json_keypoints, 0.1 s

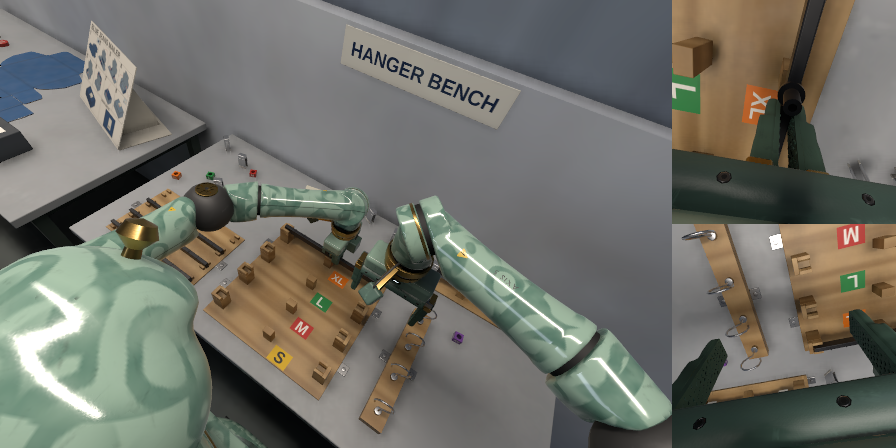R 460 -118 250, 0 0 -100, 0 100 0, 110. L 605 45 61, 1 0 -100, 100 0 1, 9. Base. Camera 164 -121 751, 59 26 -76, 54 -83 14
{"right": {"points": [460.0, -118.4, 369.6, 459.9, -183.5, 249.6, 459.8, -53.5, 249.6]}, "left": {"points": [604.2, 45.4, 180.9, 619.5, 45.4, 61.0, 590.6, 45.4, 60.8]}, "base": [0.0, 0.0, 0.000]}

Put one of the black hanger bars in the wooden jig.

{"right": {"points": [460.0, -118.3, 369.8, 459.9, -183.3, 249.8, 459.9, -53.3, 249.7]}, "left": {"points": [604.5, 44.8, 181.2, 615.5, 45.2, 61.3, 595.3, 45.2, 61.1]}, "base": [0.1, 0.0, 0.000]}
